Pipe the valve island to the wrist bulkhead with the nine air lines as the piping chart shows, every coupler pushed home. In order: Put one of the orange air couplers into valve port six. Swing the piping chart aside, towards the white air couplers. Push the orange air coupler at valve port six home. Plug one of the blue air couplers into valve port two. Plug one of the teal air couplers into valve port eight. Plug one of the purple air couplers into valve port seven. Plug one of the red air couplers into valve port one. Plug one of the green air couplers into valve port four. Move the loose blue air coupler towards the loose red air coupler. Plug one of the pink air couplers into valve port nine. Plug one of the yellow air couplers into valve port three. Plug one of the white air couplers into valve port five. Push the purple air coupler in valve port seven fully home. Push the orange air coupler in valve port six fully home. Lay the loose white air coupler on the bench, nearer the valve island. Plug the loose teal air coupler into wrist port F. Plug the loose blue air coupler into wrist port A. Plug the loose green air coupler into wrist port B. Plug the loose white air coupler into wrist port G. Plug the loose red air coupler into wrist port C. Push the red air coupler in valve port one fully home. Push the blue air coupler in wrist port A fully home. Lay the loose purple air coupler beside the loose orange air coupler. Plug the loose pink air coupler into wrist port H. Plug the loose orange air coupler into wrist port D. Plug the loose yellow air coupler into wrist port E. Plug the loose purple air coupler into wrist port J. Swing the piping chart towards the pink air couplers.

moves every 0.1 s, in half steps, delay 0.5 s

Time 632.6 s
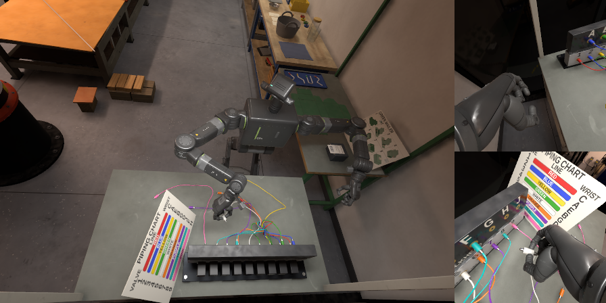C554 R537757330529592473406522473002t517534606i519557609m507545562r490543556l478542551e481705395 L698752366465593492478500598015t517474606i517433608m507456574r490459566l478460559e730711469

R504538428t502509496
R500540436t502511494i502489493
R500534452t502513494i502487492e529510485
R498524466t502514493i502486491
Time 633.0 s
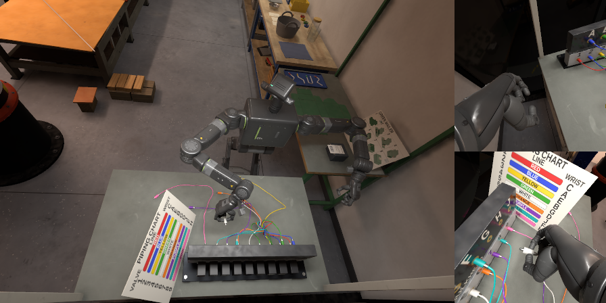C554 R539757326523591466403524499002t518534607i519557609m507545562r490543556l478542551e489704389 L698752366465593492478500598015t517474606i517433608m507456574r490459566l478460559e730711469

R499510483t502515492i501484490
Rt502514493i502486491
Rt501509496i502490495r500500499
R497498503t501508497i502492496
